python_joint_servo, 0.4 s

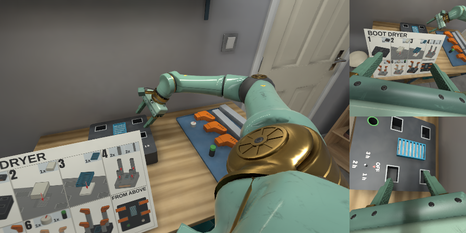R joints 54 80 -54 89 -94 58 -88, 528 -479 141, 52 30 -80, 83 -38 40, 70. L joints 88 45 -55 139 97 -81 -116, 397 38 365, 45 -69 -57, -83 -56 3, 110. Torso joints 328. Base. Head -58 36. Camera 116 -75 559, 42 -69 -59, -85 -52 0
right.servo_j([0.947, 1.401, -0.951, 1.549, -1.639, 1.009, -1.537])
right.gripper.move(0.070)
left.servo_j([1.528, 0.780, -0.962, 2.431, 1.694, -1.422, -2.030])
left.gripper.move(0.110)
torso.move(0.328)
base.move(0.000, 0.000, 0.000)
head.move(-1.018, 0.630)

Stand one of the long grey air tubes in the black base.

right.servo_j([0.805, 1.739, -1.025, 1.858, -1.755, 0.678, -1.720])
left.servo_j([1.529, 0.779, -0.963, 2.431, 1.693, -1.424, -2.029])
base.move(0.000, 0.000, -0.001)
